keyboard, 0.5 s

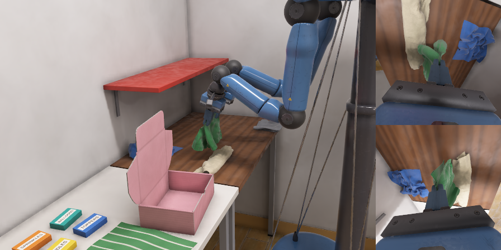R 107 457 1549, -36 93 4, 84 34 -43, 3. L 61 457 1451, -26 94 23, -84 -34 43, 4. Base. Camera 642, -1 31 95, 100 5 0

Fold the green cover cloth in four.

R> a9 f2 s7 q2 x3 L> a7 f2 s8 q2 x4
